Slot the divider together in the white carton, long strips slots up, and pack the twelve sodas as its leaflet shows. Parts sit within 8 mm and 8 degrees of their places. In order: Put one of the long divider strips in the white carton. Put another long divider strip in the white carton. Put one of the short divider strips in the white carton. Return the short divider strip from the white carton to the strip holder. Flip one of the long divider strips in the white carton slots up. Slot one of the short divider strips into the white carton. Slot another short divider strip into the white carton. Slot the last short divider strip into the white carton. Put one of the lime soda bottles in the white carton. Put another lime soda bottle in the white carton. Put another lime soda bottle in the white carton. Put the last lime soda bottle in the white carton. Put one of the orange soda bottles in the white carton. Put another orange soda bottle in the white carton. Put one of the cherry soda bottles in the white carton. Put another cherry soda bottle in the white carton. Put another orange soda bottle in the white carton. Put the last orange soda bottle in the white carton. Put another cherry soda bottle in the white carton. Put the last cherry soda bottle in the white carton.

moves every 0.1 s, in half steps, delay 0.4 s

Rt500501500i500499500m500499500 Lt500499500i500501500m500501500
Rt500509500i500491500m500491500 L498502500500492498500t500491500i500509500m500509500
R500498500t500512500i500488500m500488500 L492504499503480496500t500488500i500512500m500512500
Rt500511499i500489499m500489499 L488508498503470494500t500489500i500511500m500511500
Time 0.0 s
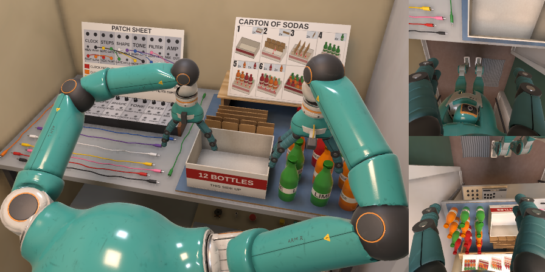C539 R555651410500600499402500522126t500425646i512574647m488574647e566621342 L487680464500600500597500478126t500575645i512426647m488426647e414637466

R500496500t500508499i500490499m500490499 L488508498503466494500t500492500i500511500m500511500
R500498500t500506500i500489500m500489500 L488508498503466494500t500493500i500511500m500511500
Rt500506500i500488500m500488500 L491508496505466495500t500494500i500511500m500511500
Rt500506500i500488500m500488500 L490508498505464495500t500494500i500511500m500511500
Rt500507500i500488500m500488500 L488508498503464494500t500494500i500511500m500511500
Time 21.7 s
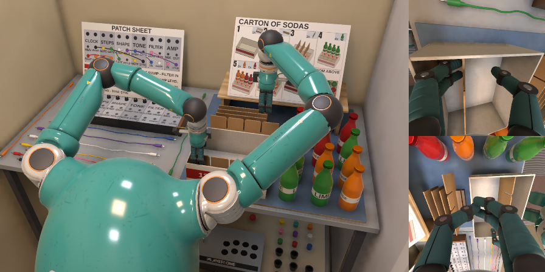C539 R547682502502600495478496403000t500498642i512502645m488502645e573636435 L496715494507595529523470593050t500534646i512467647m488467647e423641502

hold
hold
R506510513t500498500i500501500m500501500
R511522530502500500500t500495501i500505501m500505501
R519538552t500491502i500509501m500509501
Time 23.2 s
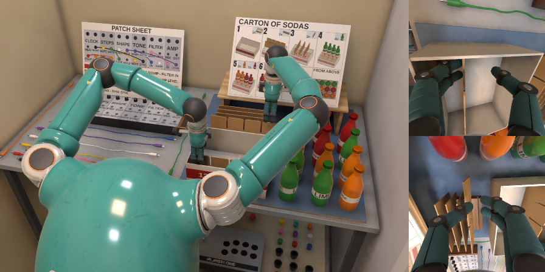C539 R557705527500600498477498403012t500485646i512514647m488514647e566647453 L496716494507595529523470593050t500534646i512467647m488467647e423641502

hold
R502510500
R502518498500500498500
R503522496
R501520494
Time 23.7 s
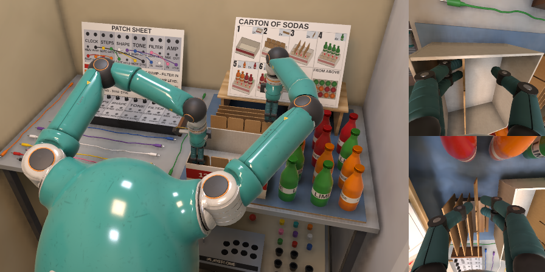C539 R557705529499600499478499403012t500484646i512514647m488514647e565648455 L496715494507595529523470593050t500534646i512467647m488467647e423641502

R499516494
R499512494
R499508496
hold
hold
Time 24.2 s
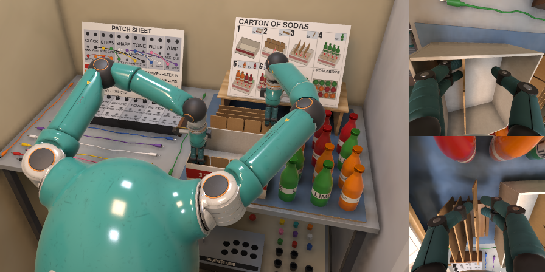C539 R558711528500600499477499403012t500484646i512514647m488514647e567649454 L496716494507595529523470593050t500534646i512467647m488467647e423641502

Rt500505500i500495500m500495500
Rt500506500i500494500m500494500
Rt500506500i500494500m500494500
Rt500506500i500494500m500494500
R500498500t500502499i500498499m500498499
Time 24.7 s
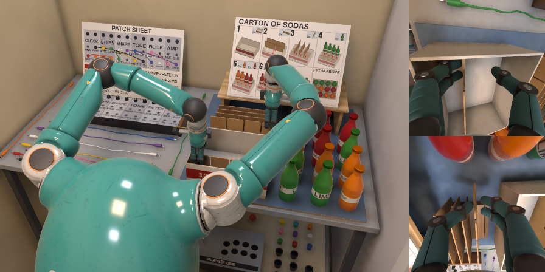C539 R558712527500600499478499403011t500485646i512513647m488513647e567650454 L495716494507595529523470593050t500534646i512467647m488467647e423641502

R500486500t500508496i500493497m500493497
R500470500t500516491i500487493m500488493
R500452500t500521489i500484492m500484492
R498440500t500519489
R498424498498500500500t500519489
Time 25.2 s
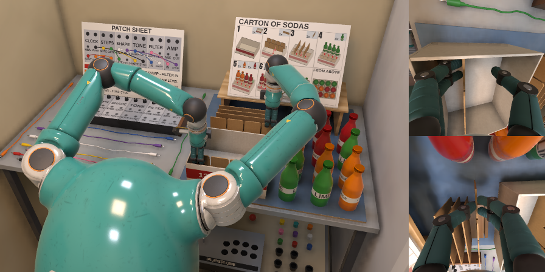C539 R558710527500600499478499403000t500491646i512508647m488507647e567649453 L496716494507595529523470593050t500534646i512467647m488467647e423641502

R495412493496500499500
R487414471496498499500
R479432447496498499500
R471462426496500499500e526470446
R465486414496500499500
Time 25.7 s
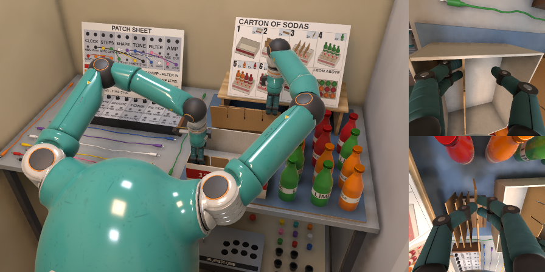C539 R557690526501600497478498403000t500493645i512507646m488507646e564643454 L496716494507595529523470593050t500534646i512467647m488467647e423641502

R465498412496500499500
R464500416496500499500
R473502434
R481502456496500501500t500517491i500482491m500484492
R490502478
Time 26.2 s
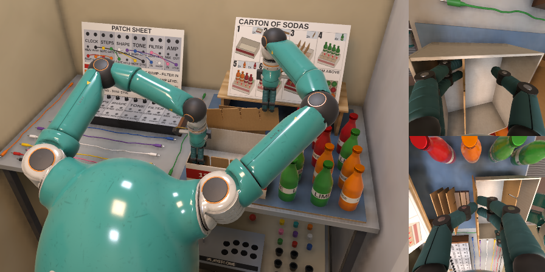C539 R549682507502600495478496402000t500493644i512507646m488507646e571636439 L496716494507595529523470593050t500534646i512467647m488467647e423641502

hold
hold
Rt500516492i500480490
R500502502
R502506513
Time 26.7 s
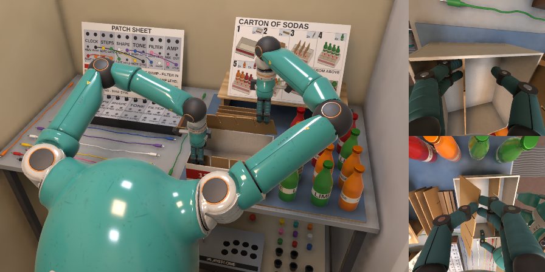C539 R545682496502600493478494403000t500494644i512509647m488507646e574637433 L495716494507595529523470593050t500534646i512467647m488467647e423641502

R506512525
R506516534
R506518536
R506520536
R506520536
R506518536e485500526
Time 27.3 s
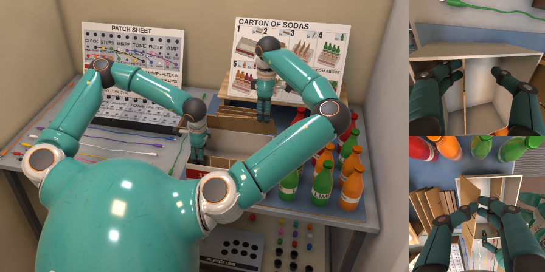C539 R546684500502600493478493403000t500494644i512508647m488507646e573637437 L496716494507595529523470593050t500534646i512467647m488467647e423641502

R505516538
R505516538
R505520540502502502500
R505520541
R502518543502500502500
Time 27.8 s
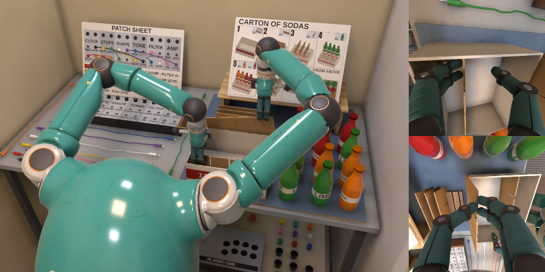C539 R547689510502600493478493403000t500493644i512507647m488507647e569639444 L496715494507595529523470593050t500534646i512467647m488467647e423641502

R500518543
R501518541502500502500
R503522531
R503528519
R501530508
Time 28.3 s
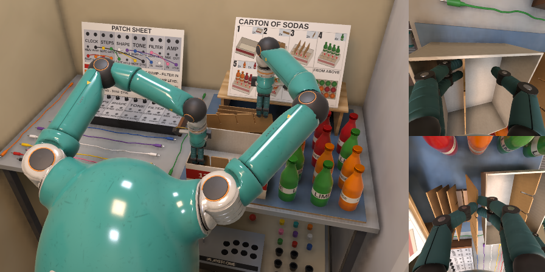C539 R548695523500600493478493403000t500493644i512507647m488507647e564642453 L496716494507595529523470593050t500534646i512467647m488467647e423641502

R500528502
R500522500
R500518498
R500516498
R500516500
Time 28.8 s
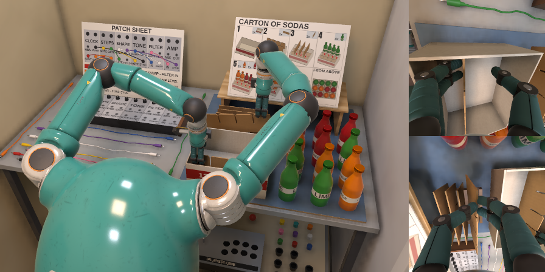C539 R549702527499600493478493403000t500493644i512507647m488507647e562646457 L496716494507595529523470593050t500534646i512467647m488467647e423641502

hold
hold
Rt500516492i500481489
hold
R500502500t500512494i500485492m500488494
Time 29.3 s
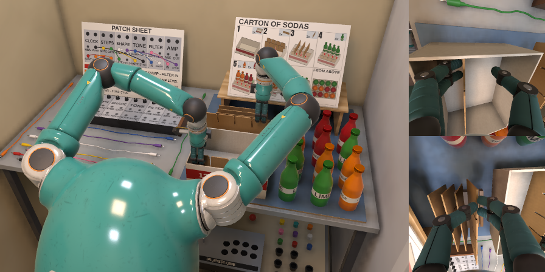C539 R549706527498600494478494403000t500493644i512508647m488507646e563648457 L496716494507595529523470593050t500534646i512467647m488467647e423641502

R501504504500502500500t500504498i500495497m500496498
R502508511t500499500i500501500m500501500
R503506517498504500500t500498500i500502500m500502500
R503502519498506498500t500497500i500503500m500503500
R503500519500504498500t500496500i500504500m500504500
R503500515t500494500i500505499m500505500
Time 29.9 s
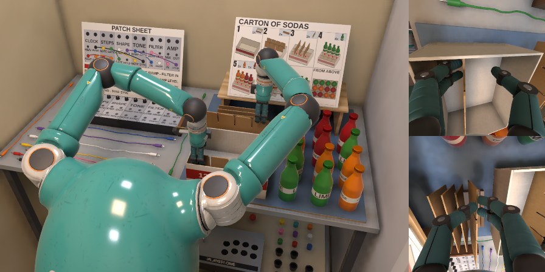C539 R549707528498600494477494403000t500492644i512509647m488508646e563648458 L496716494507595529523470593050t500534646i512467647m488467647e423641502

R503500509500502500500t500496500
Rt500498501
Rt500499501i500501500
hold
Rt500503500i500496500m500496500
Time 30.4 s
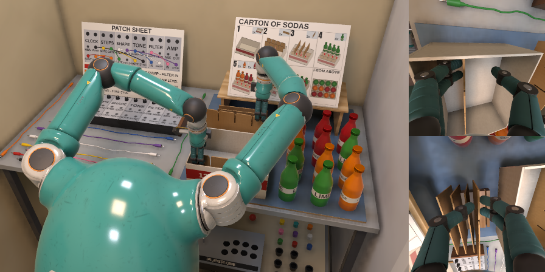C539 R550707532498600494474493404011t500486645i512514646m488513646e559649462 L496716494507595529523470593050t500534646i512467647m488467647e423641502

Rt500505500
Rt500505500i500495500m500495500
Rt500505500i500495500m500495500
Rt500505500i500495500m500495500
Rt500505500i500495500m500495500
Rt500504498i500497499m500497499
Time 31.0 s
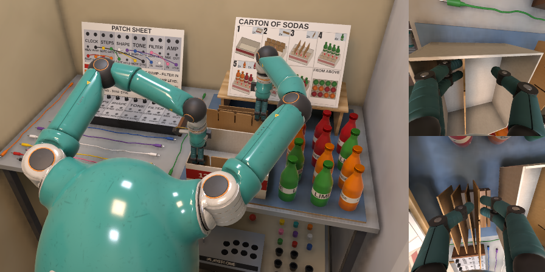C539 R550707532499600494474493404005t500489645i512511646m488511646e559649462 L496716494507595529523470593050t500534646i512467647m488467647e423641502

Rt500511494i500492496m500491496
Rt500518489i500486492m500486492
Rt500520488i500485492m500484492
R500498500t500520489i500484493
R500486500
R500468500
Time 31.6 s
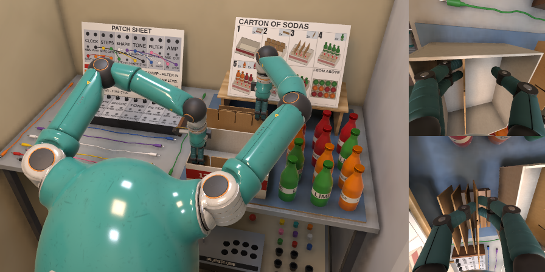C539 R550707532498600494474493404000t500492645i512507646m488507647e559649462 L496716494507595529523470593050t500534646i512467647m488467647e423641502

R498452500m500484492
R499444496
R496436475500498498500
R495434450e522456457
R490444429500498498500
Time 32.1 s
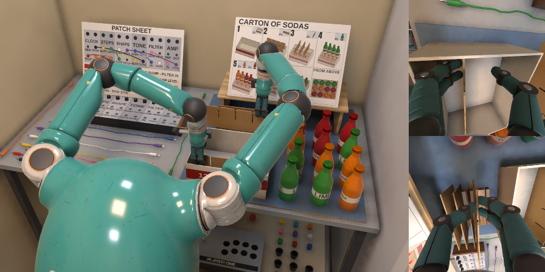C539 R549699532499600494474494404000t500493645i512507646m488507646e558647462 L496716494507595529523470593050t500534646i512467647m488467647e423641502

R488454417
R487458412498498500500
R486460410498496500500
R487470414
R488482421498498498500
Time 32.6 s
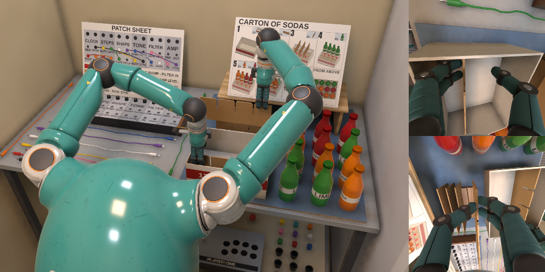C539 R548685518500600494475495403000t500493645i512507646m488507646e565638449 L495715494507595529523470593050t500534646i512467647m488467647e423641502

R493506450
R497524481
R499522496
hold
hold
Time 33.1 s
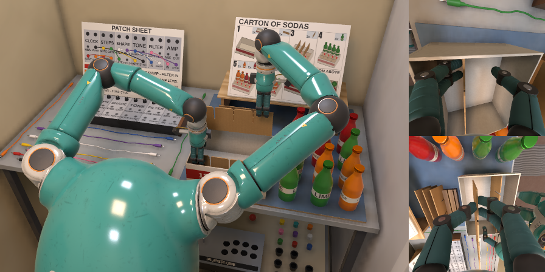C539 R545679497502600494477495403000t500493645i512507646m488507646e574636433 L495715494507595529523470593050t500534646i512467647m488467647e423641502

hold
R504504501491498503500
R508508501487498504500e494498513
R506510501491498503500e494496509
R502508500
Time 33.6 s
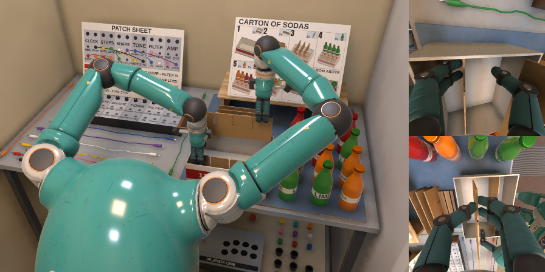C539 R544682496502600493477493403000t500493645i512507646m488507646e574636433 L495715494507595529523470593050t500534646i512467647m488467647e423641502

R500512500
R500514500
R496510501
R493506503
R498508502500500502500
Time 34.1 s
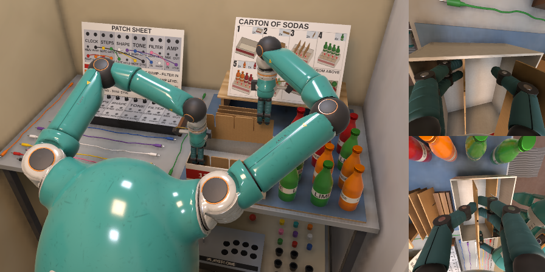C539 R545685496500599487479488403000t500493645i512507646m488507646e573637435 L495716494507595529523470593050t500534646i512467647m488467647e423641502

R502512498501500504500
R504514499501502504500
R504516499501500504500
R504520501
R502528500
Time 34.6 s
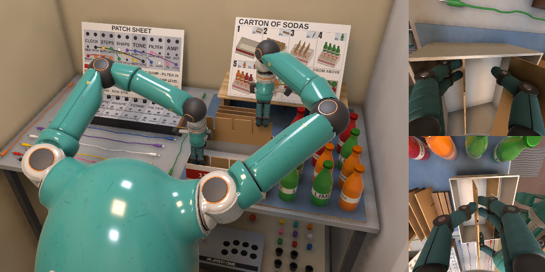C539 R545688496499599488479488403000t500493645i512507646m488507646e574638435 L496716494507595529523470593050t500534646i512467647m488467647e423641502

R500542500
R500554498
R501556494504500499500
R499552492509502497500t500519490i500484492
R496550487511500498500
